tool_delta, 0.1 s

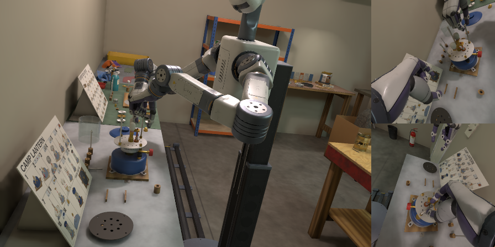R -119 461 1363, 20 98 -5, -21 -1 -98, 7, tips 15 31 125, 16 62 126, 6 43 74, -10 40 66, -22 39 59. L -96 406 1108, 0 100 0, 80 0 -60, 28, tips 15 -17 124, 15 -76 126, 6 -43 74, -10 -40 66, -21 -40 59. Base. Camera 1538, 5 33 94, 99 -15 0

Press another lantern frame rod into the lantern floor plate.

R502500489502500499499t501499499i499500500m500500500r500500500l500500500 L500500500500500500499t500500500i500500500m500500499r500500500l499500500 B500500500
